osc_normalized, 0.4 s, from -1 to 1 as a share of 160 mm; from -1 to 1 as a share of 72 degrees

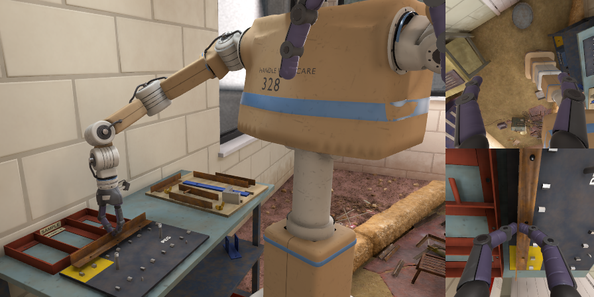R 375 -450 892, 0 3 -100, -39 92 3, 0, tips 0 -10 144, 0 3 145. L 425 329 1388, 0 0 -100, 0 -100 0, 126, tips 0 75 146, 0 -74 147. Base. Camera 703 485 1391, -61 -75 -25, -77 64 -1

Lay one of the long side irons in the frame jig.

[-0.004, 0.003, -0.067, 0.000, 0.000, 0.000, 1.00, 0.000, 0.000, 0.000, 0.000, 0.000, 0.000, 0.000, 0.000, 0.000, 0.000, 0.000, 0.000, -1.00, 0.000, 0.000, 0.000, 0.000, 0.000, 0.000, 0.000, 0.000, 0.000]
